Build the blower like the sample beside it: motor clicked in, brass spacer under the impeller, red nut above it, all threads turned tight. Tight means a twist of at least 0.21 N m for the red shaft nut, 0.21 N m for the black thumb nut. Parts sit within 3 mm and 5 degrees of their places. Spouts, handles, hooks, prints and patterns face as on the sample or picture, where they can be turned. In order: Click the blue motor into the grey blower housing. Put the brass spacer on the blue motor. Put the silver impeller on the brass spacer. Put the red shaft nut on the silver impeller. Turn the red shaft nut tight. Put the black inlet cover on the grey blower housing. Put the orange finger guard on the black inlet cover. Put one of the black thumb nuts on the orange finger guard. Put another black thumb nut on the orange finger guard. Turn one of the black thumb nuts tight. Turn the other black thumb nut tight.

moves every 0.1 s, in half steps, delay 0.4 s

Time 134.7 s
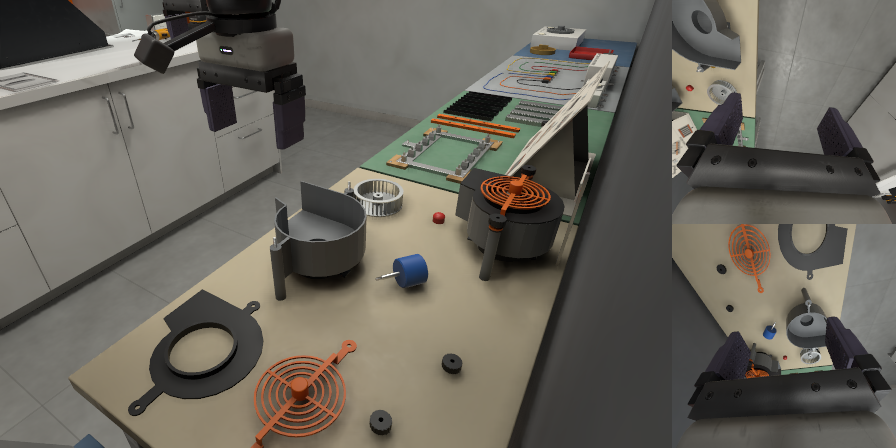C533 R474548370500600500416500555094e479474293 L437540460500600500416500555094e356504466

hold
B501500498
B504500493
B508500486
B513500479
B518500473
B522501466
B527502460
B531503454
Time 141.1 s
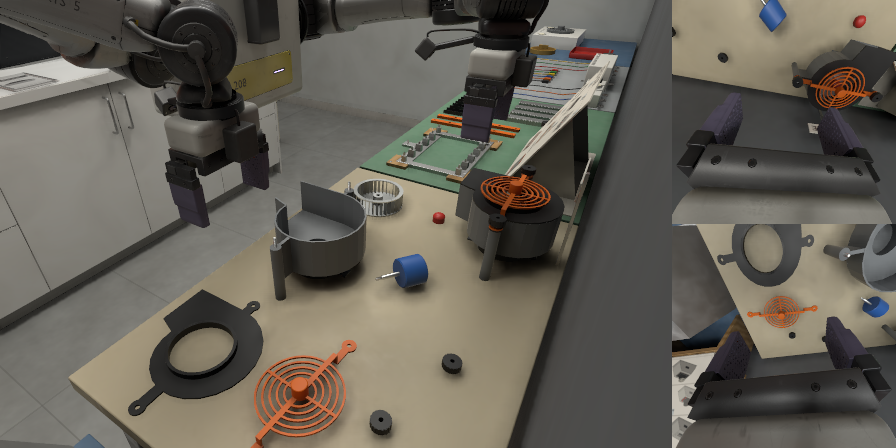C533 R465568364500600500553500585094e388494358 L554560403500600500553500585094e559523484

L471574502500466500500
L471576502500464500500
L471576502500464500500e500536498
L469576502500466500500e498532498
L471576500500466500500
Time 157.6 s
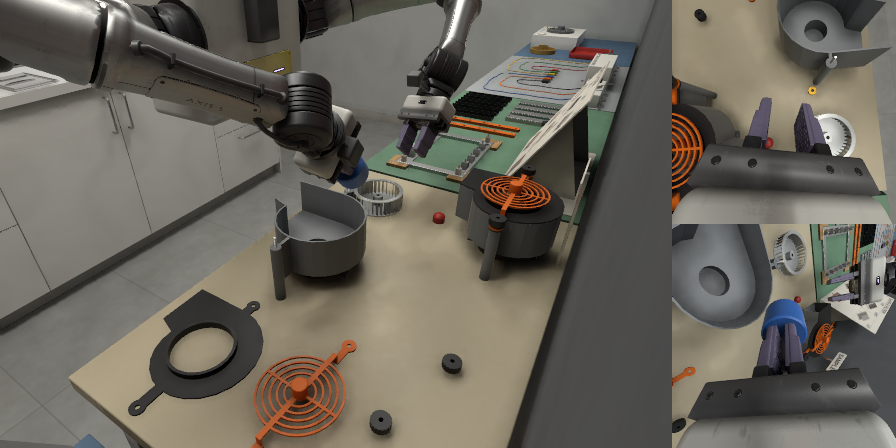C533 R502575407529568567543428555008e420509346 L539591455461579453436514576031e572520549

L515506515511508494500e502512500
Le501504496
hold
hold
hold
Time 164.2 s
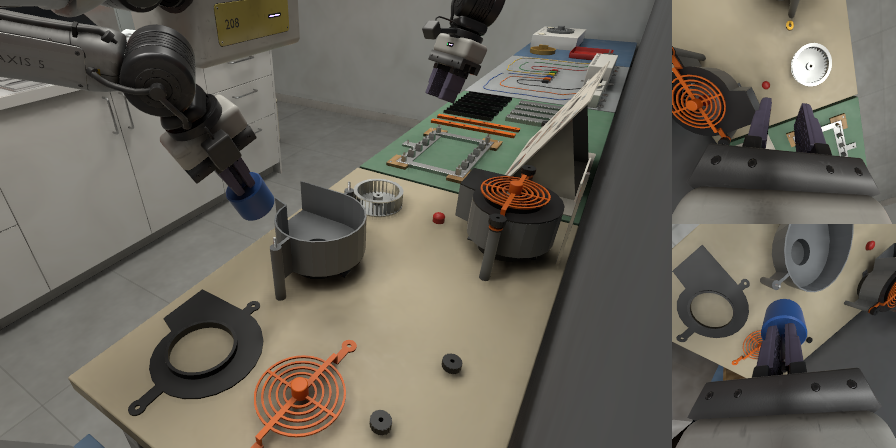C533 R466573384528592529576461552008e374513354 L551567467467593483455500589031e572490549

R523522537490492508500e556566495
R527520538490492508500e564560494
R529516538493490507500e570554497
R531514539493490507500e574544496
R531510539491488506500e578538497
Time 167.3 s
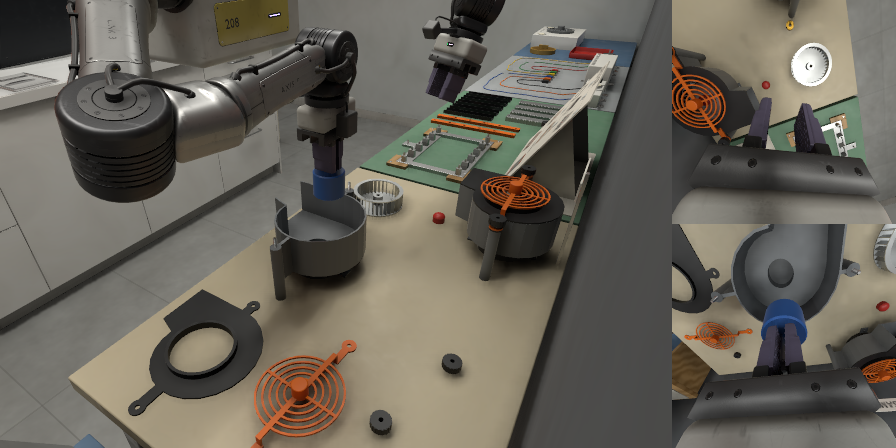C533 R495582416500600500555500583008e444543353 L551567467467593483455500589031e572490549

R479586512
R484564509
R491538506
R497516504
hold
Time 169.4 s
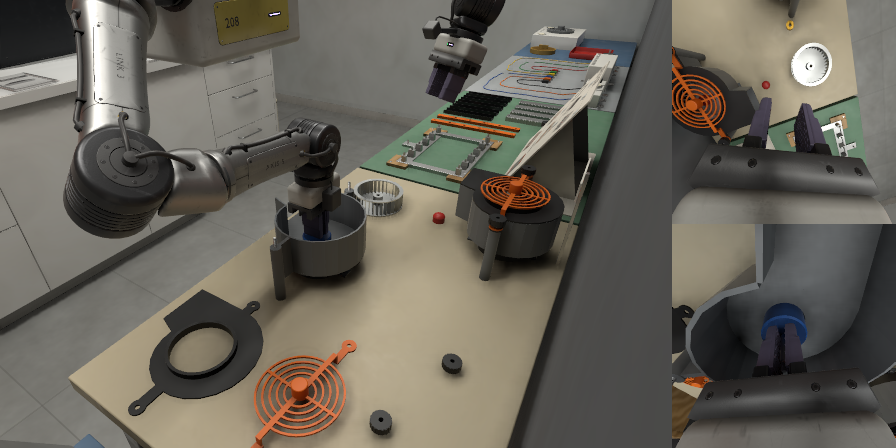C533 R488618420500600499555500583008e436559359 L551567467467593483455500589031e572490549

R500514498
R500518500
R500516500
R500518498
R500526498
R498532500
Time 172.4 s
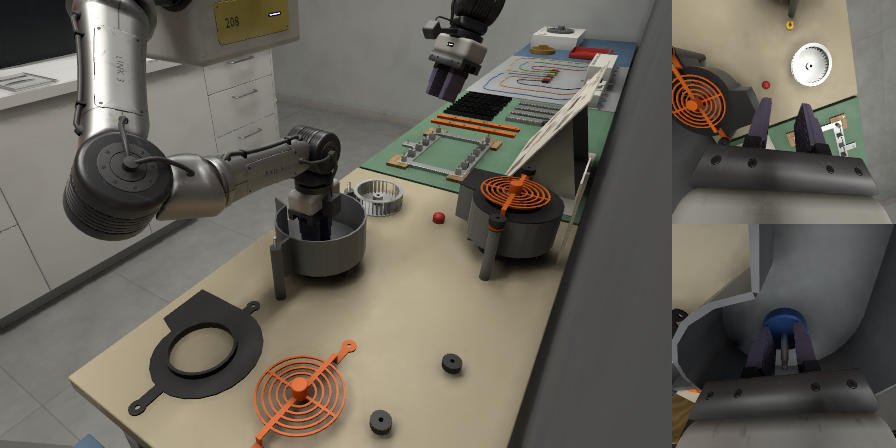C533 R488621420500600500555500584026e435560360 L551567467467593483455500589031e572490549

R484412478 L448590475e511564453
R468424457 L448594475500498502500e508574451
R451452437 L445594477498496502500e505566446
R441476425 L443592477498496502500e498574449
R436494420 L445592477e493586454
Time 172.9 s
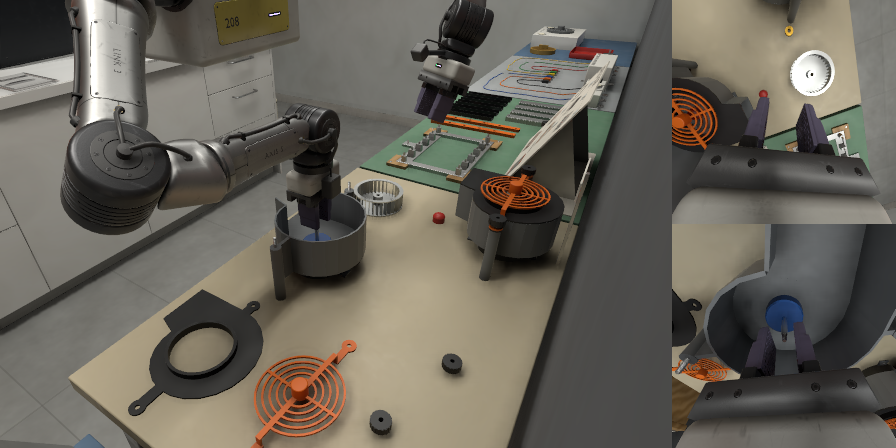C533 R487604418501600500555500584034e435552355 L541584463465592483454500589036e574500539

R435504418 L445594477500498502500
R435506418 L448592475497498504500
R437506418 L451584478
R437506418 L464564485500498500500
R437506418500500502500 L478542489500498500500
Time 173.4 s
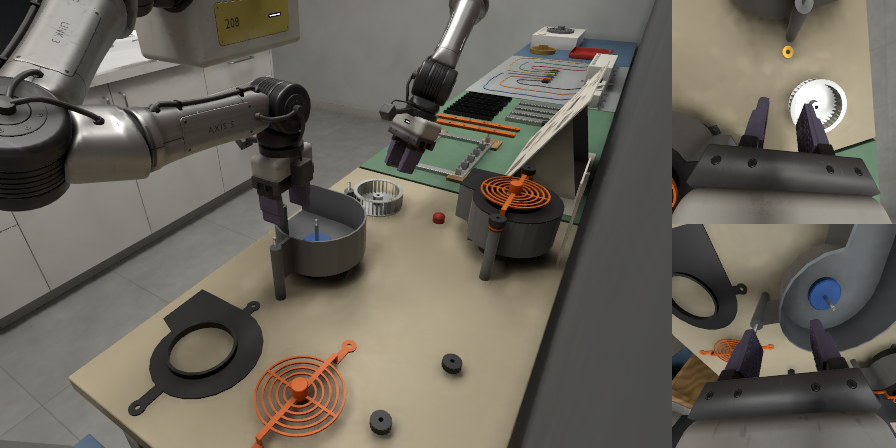C533 R473597401501600500555500584060e409537348 L528607457464591481452499588036e573521525

R438512421 L491520496
R442522423 L498506500
R448544435
R459566447
R474584468
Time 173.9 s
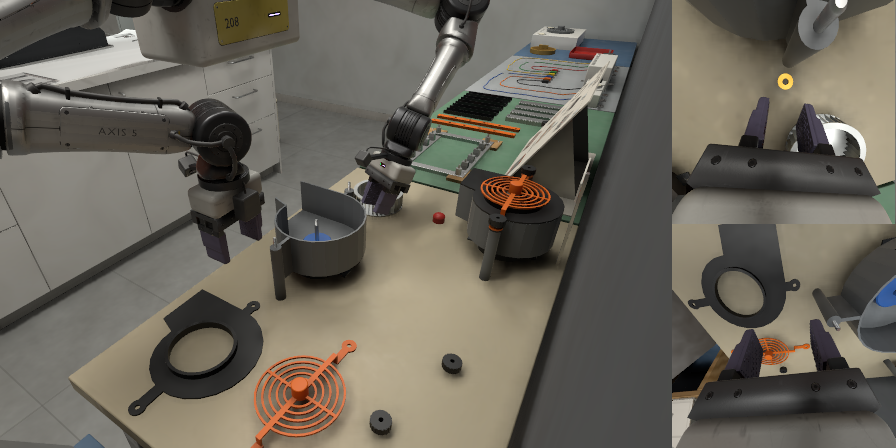C533 R454599376500600500555500584060e384522350 L518625452463591480451500587036e569534518

R489588486
R497568495
R500542500
R500520500
hold
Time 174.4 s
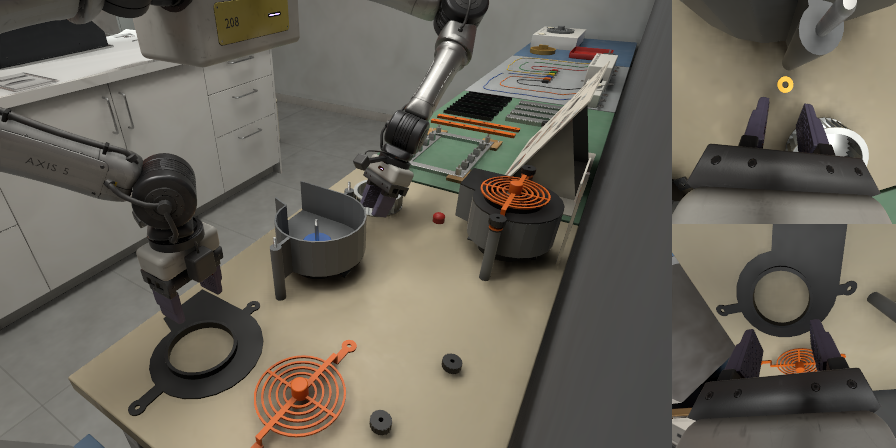C533 R445617364500600500555500584060e381523352 L518625452463591480451500587036e569534518

hold
hold
L491508494
L480518488500502500500
L471528484498504500500e486522469
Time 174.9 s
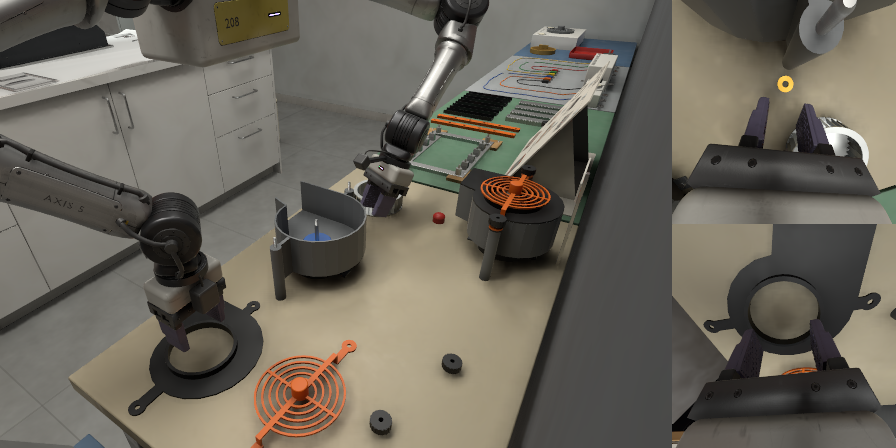C533 R445623364500600500555500584060e383526351 L518625452463591480451500587036e569534518

L469532482498504500500
L474528485
L482518490
L489510496
hold
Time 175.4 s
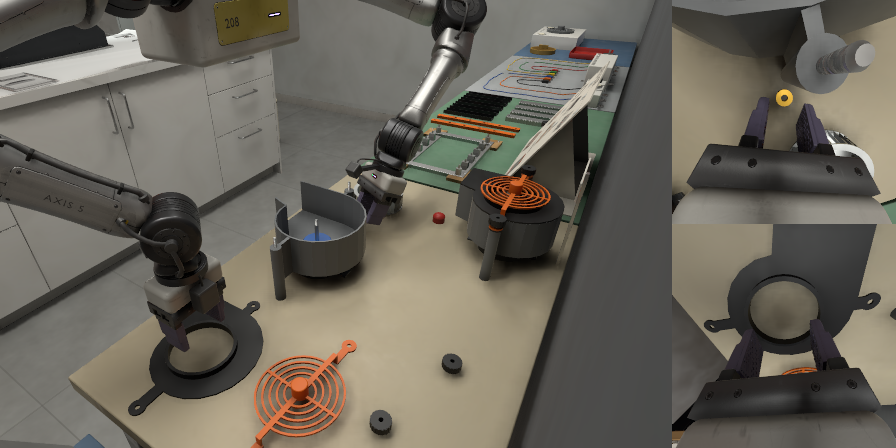C533 R445623364500600500555501584060e382526351 L512631449463591480453500588036e566539512

hold
L502498500500500500464
hold
L500500500
hold
hold
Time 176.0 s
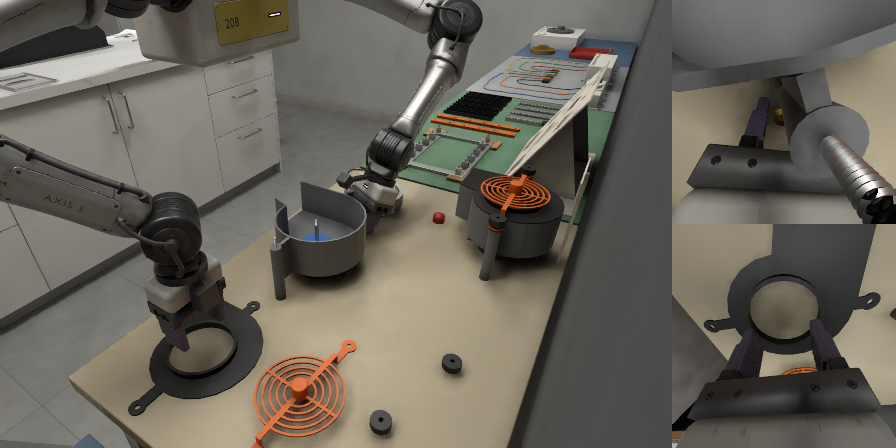C533 R445623364500600500555500584060e383526351 L510633448463591480453500588036e565542510

hold
hold
hold
hold
hold
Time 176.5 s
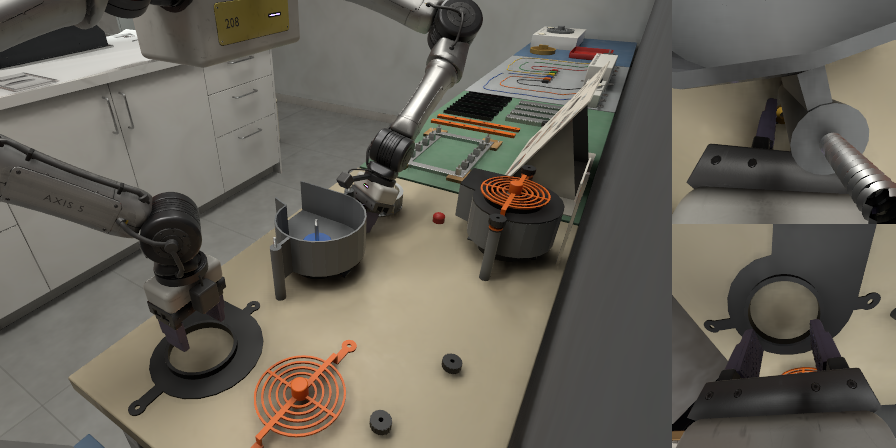C533 R445623364500600500555500584060e382526351 L510633448463591480453500588019e565542510

L504484501
L507462504
L513432507500504500500
L513408507500506500500e526430515
Re505494497 L511392504500508500500e524418511
L506390501502510500500e519418508
L494394491502514500500
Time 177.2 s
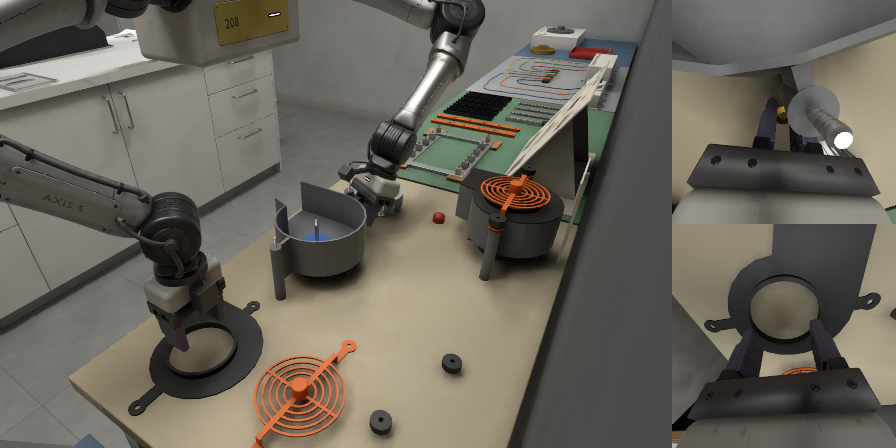C533 R445623364500600500555500584060e382526351 L511625449463591480454500589019e567536512

L478404477500520498500
L456438453500528498500
L439476429500532500500
L427500416500534502500e454518391
L424510418500532502500e448522394
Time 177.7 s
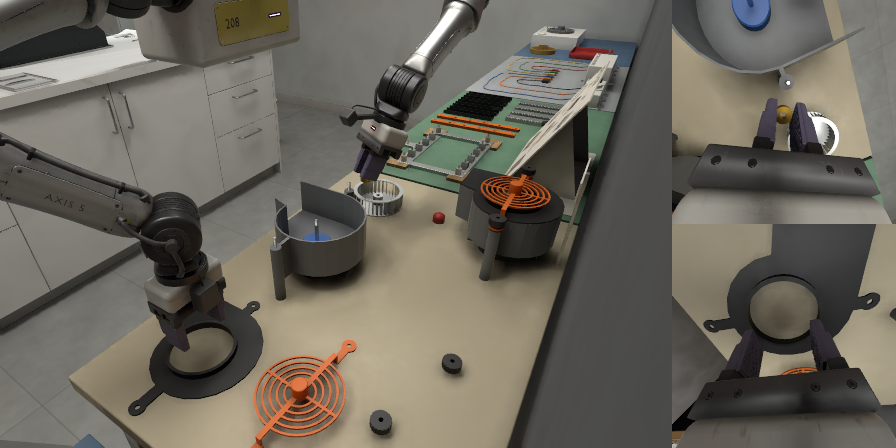C533 R445623364500600500555500584060e383525351 L511596447462591485465501594019e571516512

L430522423500530502500
L438534433500528502500
L460538455498518502500
L482536478498508500500
L497522495
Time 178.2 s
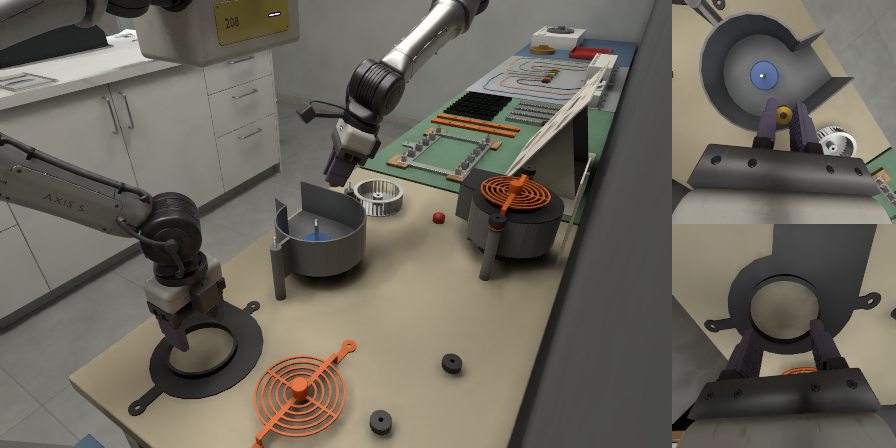C533 R445623364500600500555501584060e383526351 L493596426458591498495500600019e559520485

L500508500500500500500
hold
hold
L502508500501500506500
L504518501502500513500
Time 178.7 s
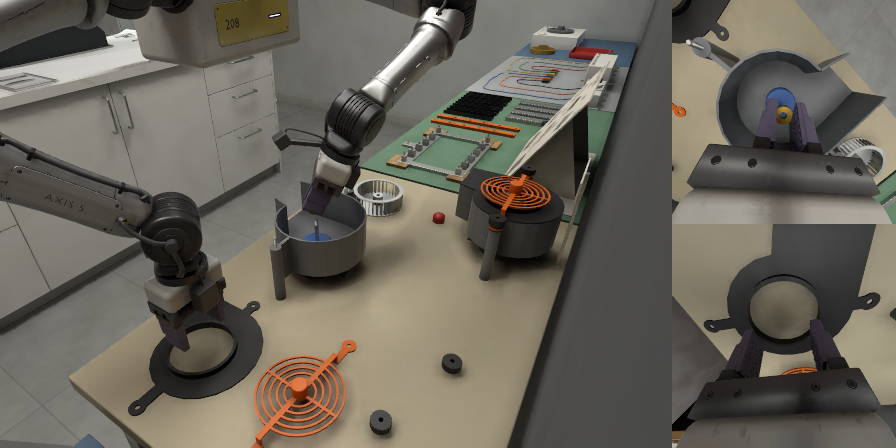C533 R445623364500600500555500584060e383526351 L487603420458591501504500600019e553527478

L504522501500500510500
L502520500
L500518500500500502500
L500516500
L500516500
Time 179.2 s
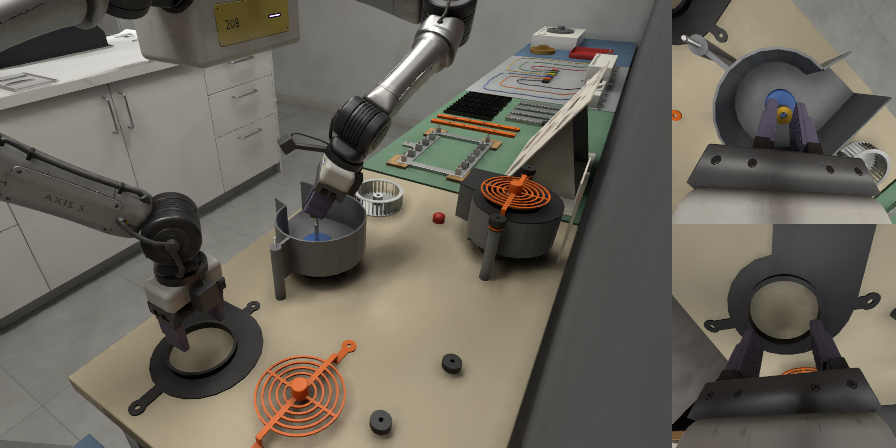C533 R445623364500600500555500584060e383526351 L487606420452588502504500600019e553532480

L500518500
L500514500
hold
hold
hold
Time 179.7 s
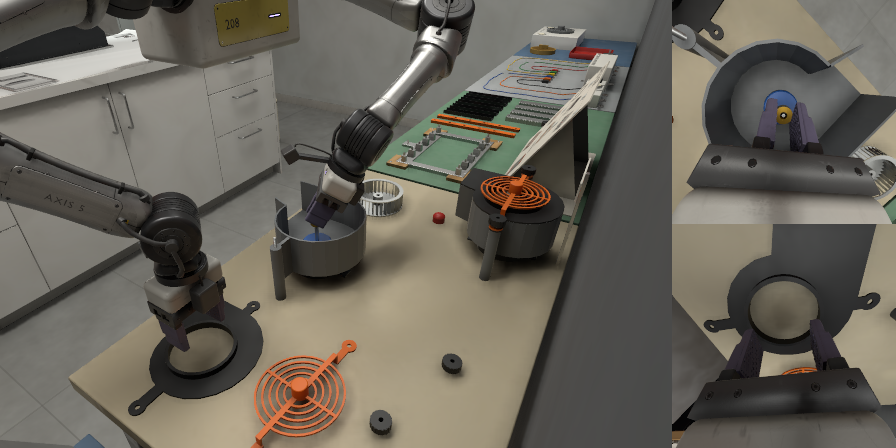C533 R445623364500600500555500584060e383526351 L488611420451587502504500600019e552536481

L500508500
L500518500
L500528500
L500532500
L500526500
L500516500500500500517
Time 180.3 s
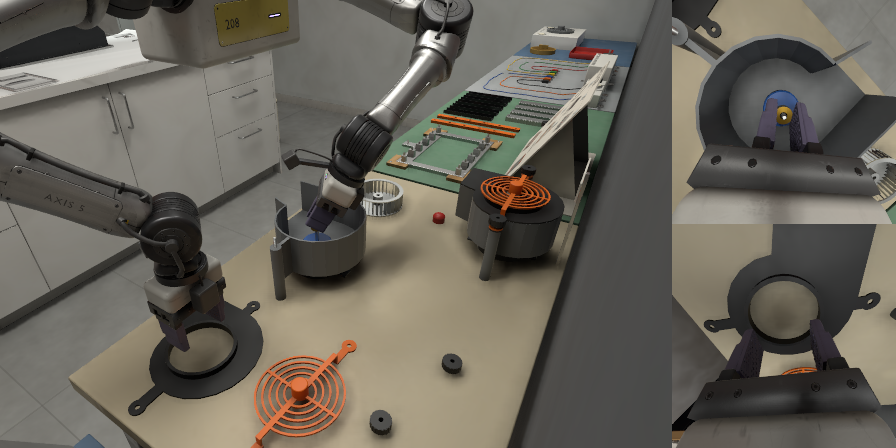C533 R445623364500600500555500584060e383526351 L488614420451587502504500600019e551537481

L500508500
hold
hold
hold
hold
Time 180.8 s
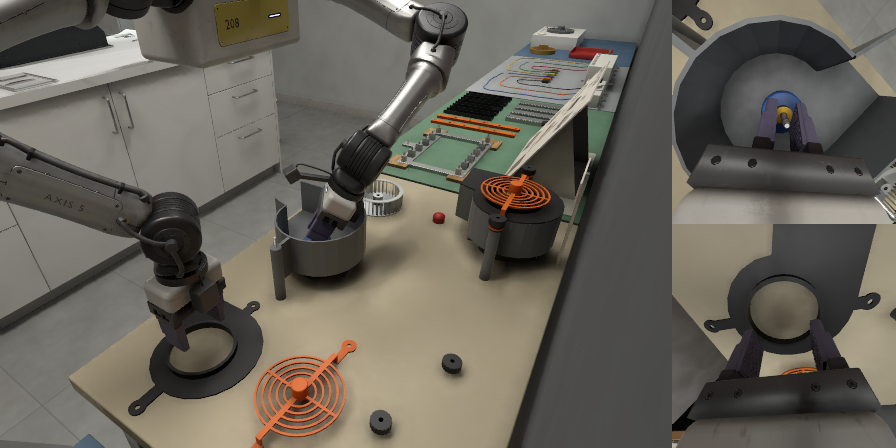C533 R445623364500600500555500584060e383526351 L487619420451587502504500600019e550541481

hold
hold
L500484500500500500503
L500466500
L502438500
L505418507498502498500e524438503
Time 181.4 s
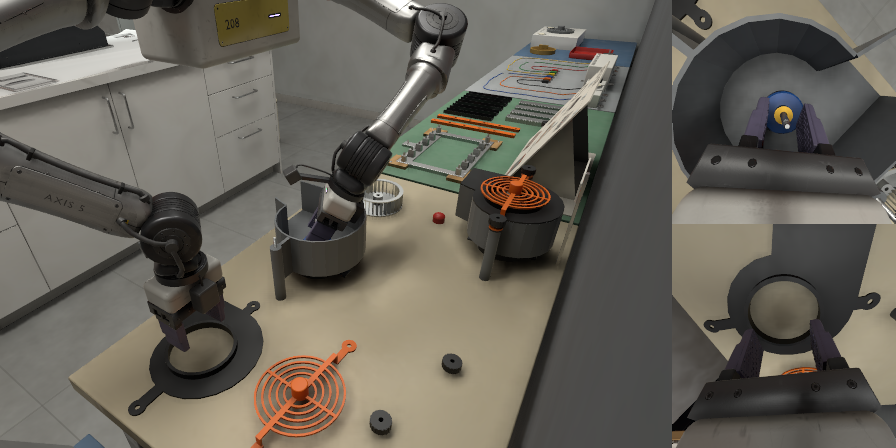C533 R445623364500600500555500584060e383526351 L487619420451587502504500600036e550542481

L517414526493512493500e534424515
L530426547490522490500e539424528
L542456567485534485500e541442543
L551486583482542480500e539456552
L554506590484544478500e536464556
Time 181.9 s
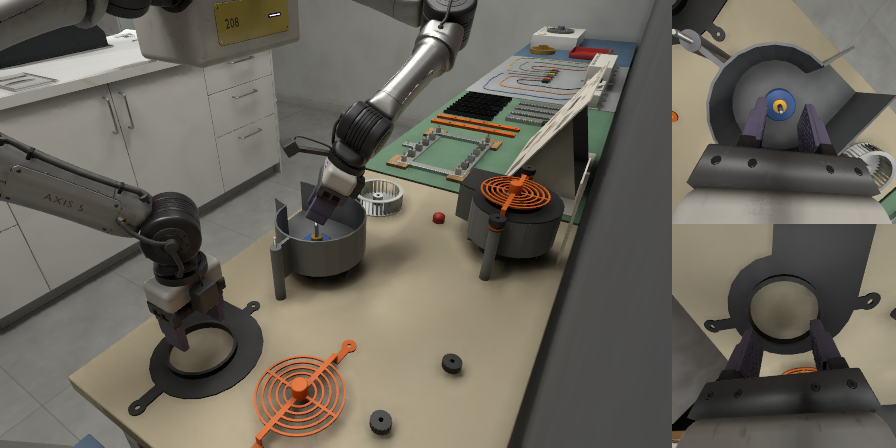C533 R445623364500600500555500584060e383525351 L489602423454589501507503600039e555528482

L556516588486544479500e532468555
L556518588486546479500e526468552
L554518588488546477500
L554518588490546478500
L554520586492546478500e524508576
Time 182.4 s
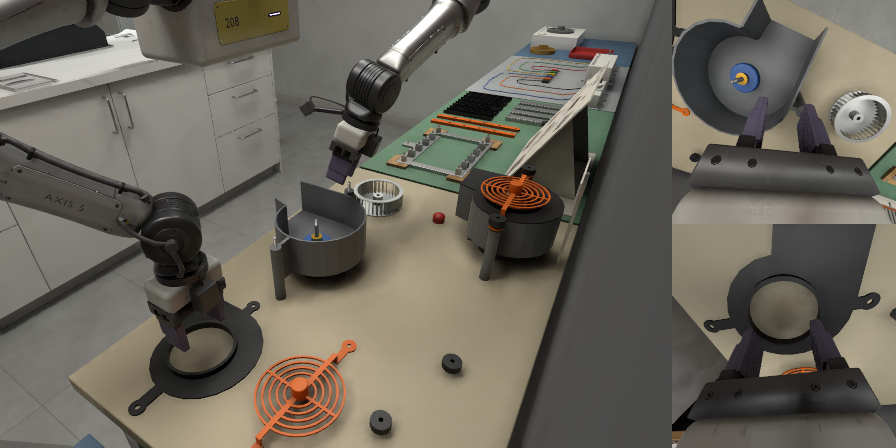C533 R445623364500600500555500584060e383525351 L504599446473596501548513587039e566516496

L553530584496544479500e524546596
L548546579498540481500e516564597
L537564562499532485500e505572580
L526574542498522487500e495570554
L514564521500512492500e491556525
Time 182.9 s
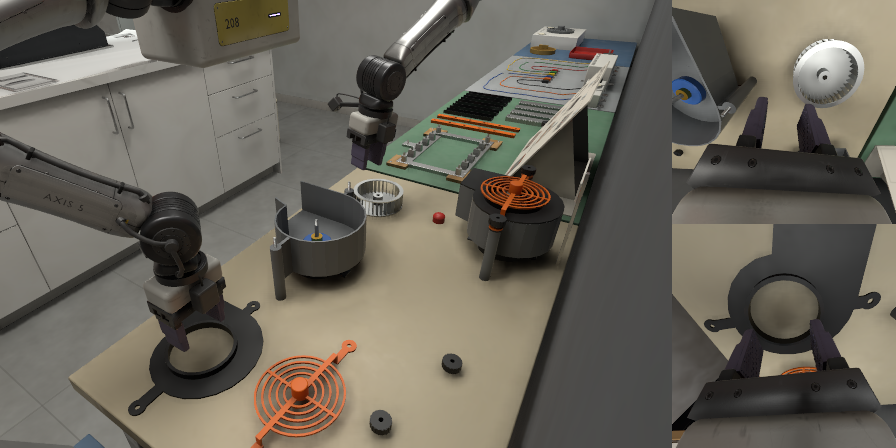C533 R445623364500600500555500584060e383525351 L519605470493600500582506558039e572515516

L505542507e493540515
L500520500e495524507
L500506500e498508502
L500500500500500500500
hold
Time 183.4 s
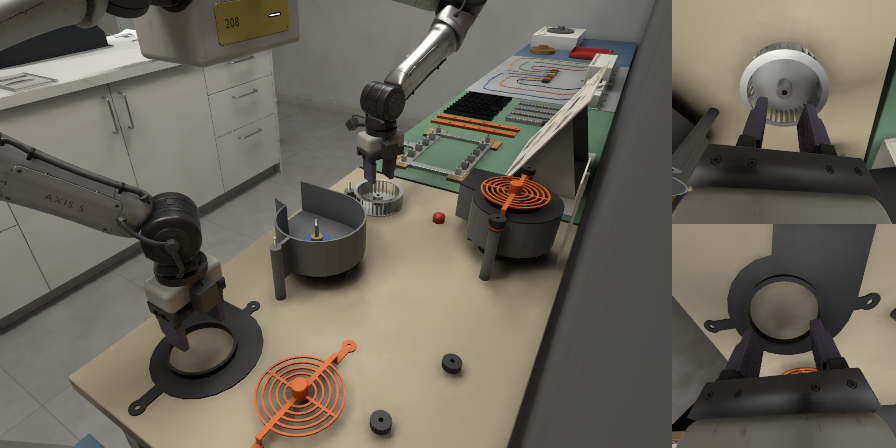C533 R445623364500600500555500584060e383525351 L523620478500600500589500545039e572531529

L500502500
L500514500
L500530500
L500542500
L500548500
L500544500e486540507
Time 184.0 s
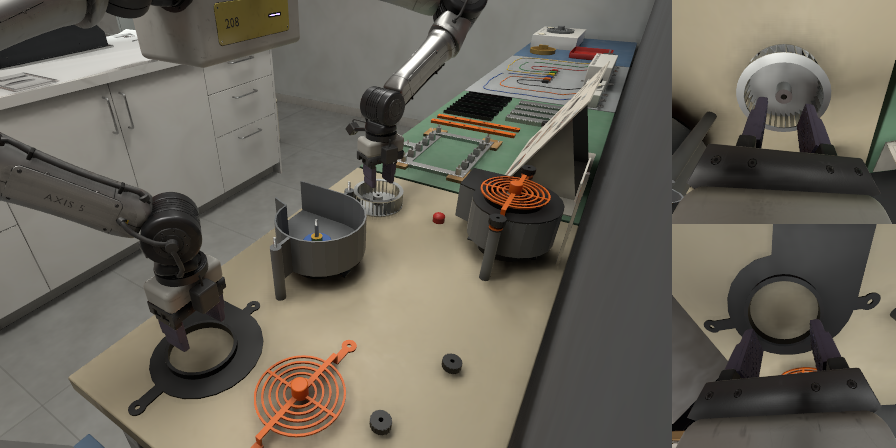C533 R445623364500600500555500584060e383525351 L523622478500600500589500545039e571533529

L500534500e486542520
L500520502e491526516
hold
hold
L500500498500500500461
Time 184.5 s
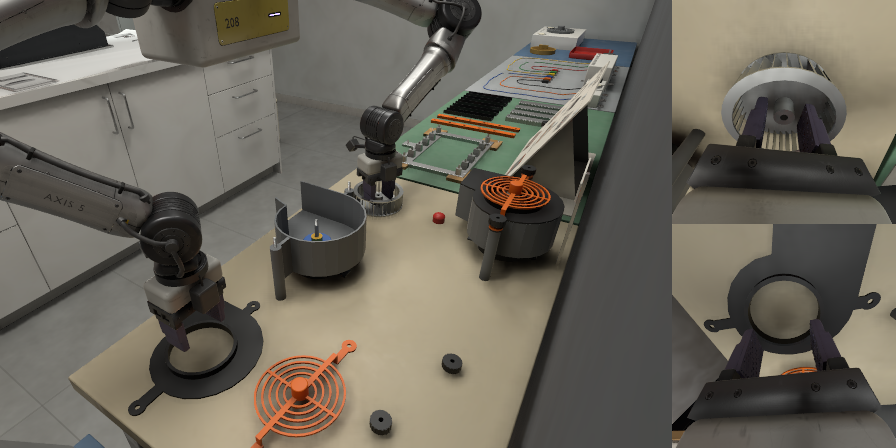C533 R445623364500600500555500584060e383525351 L523633478500600500589500545039e568543530

L500500500
hold
hold
hold
hold
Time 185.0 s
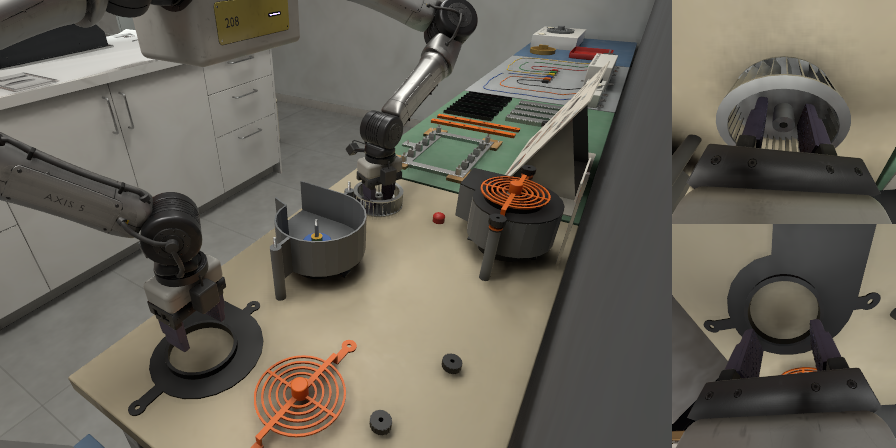C533 R445623364500600500555500584060e383525351 L523634478500600500589500545034e568544531

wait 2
L500484500
L500462500
L500434500
L500410500
L499398494500498500500
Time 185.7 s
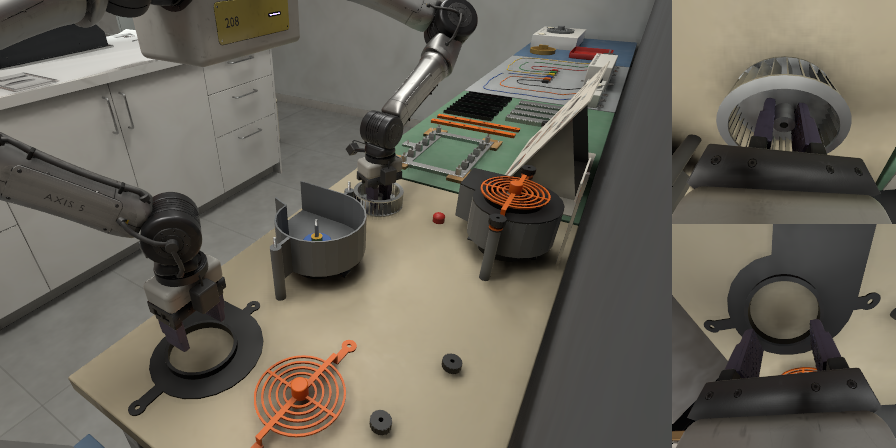C533 R445623364500600500555500584060e383525351 L523634478500600500589500545023e568543531

L493398484500496500500
L480410466500490500500
L466426444500486500500
L454452426500482500500e492490409
L448474414500478500500
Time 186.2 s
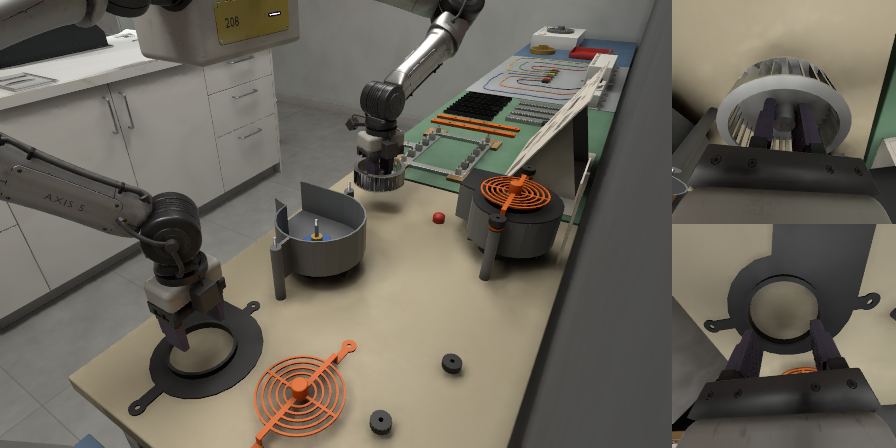C533 R445623364500600500555500584060e383525351 L523609477500600500589500546023e572530533

L444486410500476500500
L442492409500478502500
L443494407500478502500
L445494408500476500500
L444496410500476500500
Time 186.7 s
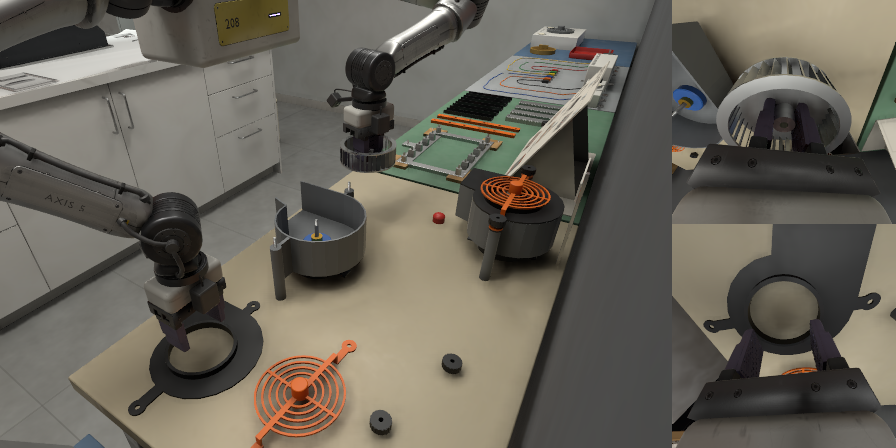C533 R445623364500600500555501584060e383525351 L512598459500600500580500560023e569529509

L446498410498476500500
L448510414498478500500
L454522424500482500500
L469530449500488500500
L486530477498494500500
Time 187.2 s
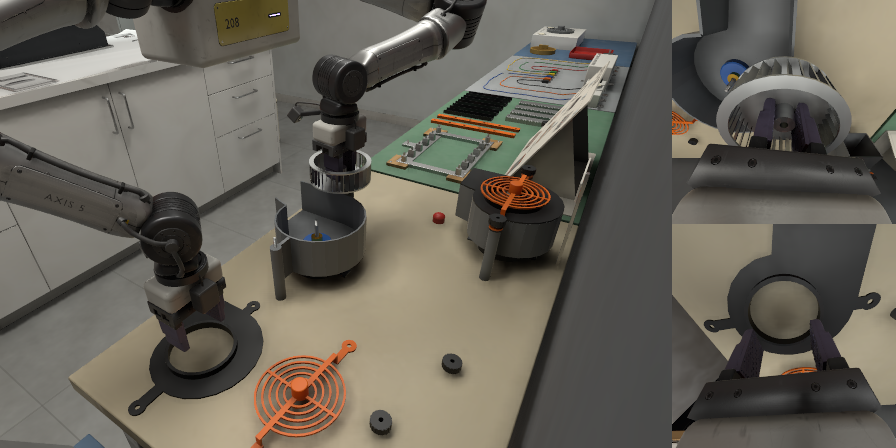C533 R445623364500600500555501584060e383525351 L496596432500600501563500578023e556534485

L499520496
hold
hold
hold
L500512500
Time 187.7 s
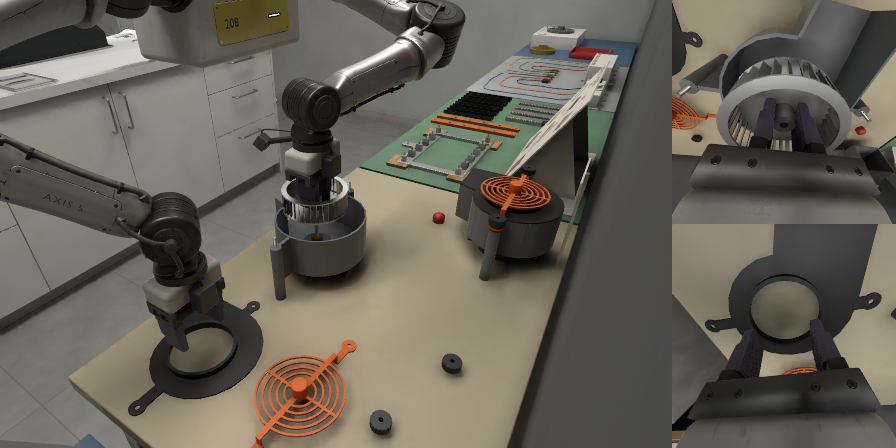C533 R445623364500600500555501584060e383525351 L488603420500600501555500584023e546539475

L500522500
L500524500
L500520500
L500518500
L500516500
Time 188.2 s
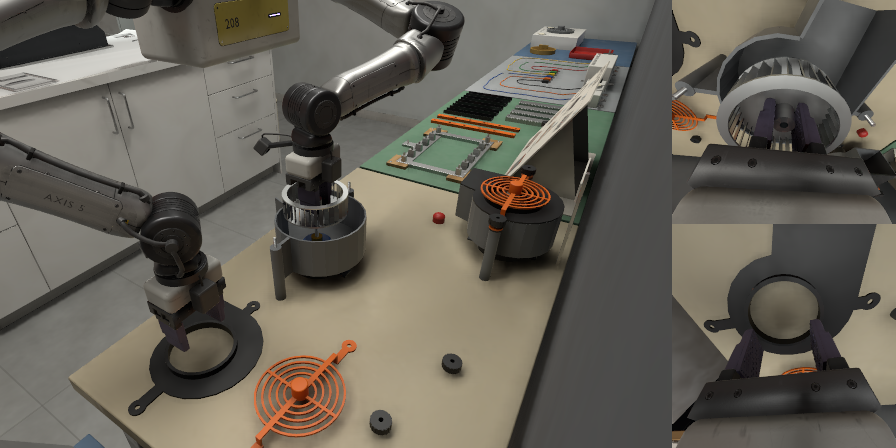C533 R445623364500600500555500584060e383525351 L488605420500600500555500583023e546541475

L500518500
L500518500
L500512500
hold
hold
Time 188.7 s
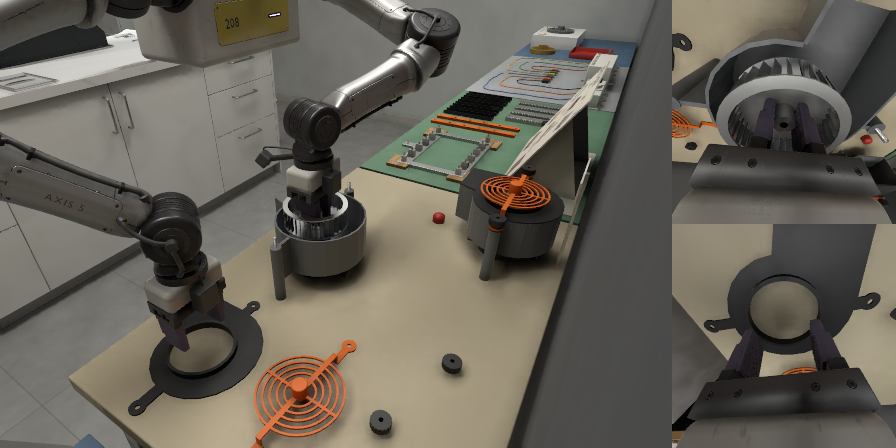C533 R445623364500600500555500584060e383525351 L488610420500600500555500583023e544544476

hold
L500510500
L500522500
L500524500
L500520500500500500515
